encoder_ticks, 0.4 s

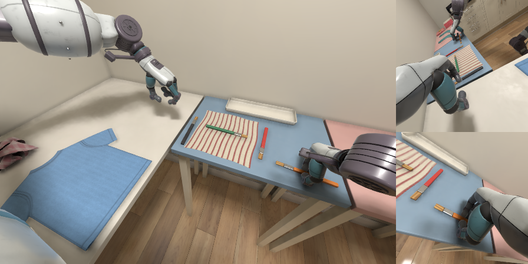R joints 113 58 -86 133 44 -84 83, 636 -168 -1, -1 0 -100, 100 -9 -1, 2, tips 24 41 133, 27 71 135, 9 55 91. L joints -6 112 34 103 140 -60 -71, 653 380 110, 0 0 -100, -13 99 0, 16, tips 24 -33 133, 26 -84 135, 9 -54 93. Torso joints 288. Base. Camera 250 36 441, 65 32 -69, 44 -90 0
3328,2708,1071,3567,2547,1095,2987,2,24,41,133,27,71,135,9,55,91,1980,3326,2433,3216,3639,1360,1240,16,24,-33,133,26,-84,135,9,-54,93,288,0,0,2048

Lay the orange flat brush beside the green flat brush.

3341,2705,1086,3571,2570,1079,2982,0,25,47,131,28,65,133,9,55,84,1980,3326,2433,3216,3639,1360,1240,16,24,-32,133,26,-84,135,8,-54,93,288,0,0,2048
